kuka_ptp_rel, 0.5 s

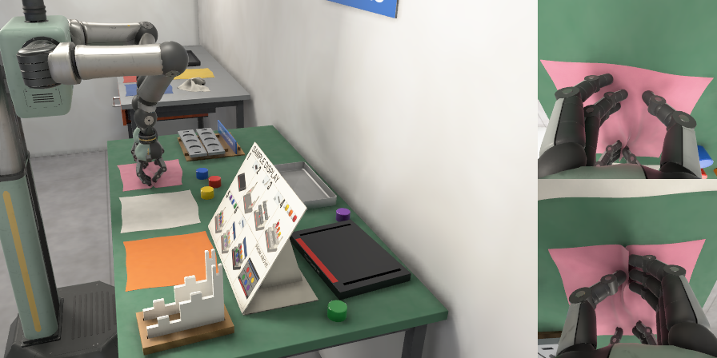R joints 94 10 -127 119 -55 -13 14, 345 -51 836, 0 0 -100, -100 2 0, 3, tips 0 -11 141, 23 10 144, 0 10 145, -23 8 144. L joints 89 24 -121 123 -63 -17 4, 348 107 838, 0 0 -100, 100 -1 0, 20, tips 0 31 145, 23 -29 147, 0 -7 147, -23 -16 147. Torso joints 785. Base. Camera 243 -1746 1617, 28 86 -43, 95 -30 1

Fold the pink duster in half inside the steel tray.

R: PTP_REL {A1 0.15, A2 -0.01, A3 0.16, A4 0.13, A5 -0.15, A6 0.11, A7 0.16}
R: GRIP(8.2)
R: SET_thumb({thumb_x 0.0, thumb_y 7.6, thumb_z -0.2})
R: SET_index({index_x 0.0, index_y -9.0, index_z -0.5})
R: SET_ring({ring_x 0.0, ring_y -9.7, ring_z -0.2})
L: PTP_REL {A1 0.22, A2 0.08, A3 0.22, A4 0.21, A5 -0.23, A6 0.49, A7 0.13}
L: GRIP(11.4)
L: SET_thumb({thumb_x 0.0, thumb_y -4.7, thumb_z -1.0})
L: SET_index({index_x 0.0, index_y 0.8, index_z -1.0})
L: SET_middle({middle_x 0.0, middle_y 0.8, middle_z -0.9})
L: SET_ring({ring_x 0.0, ring_y 0.7, ring_z -1.2})
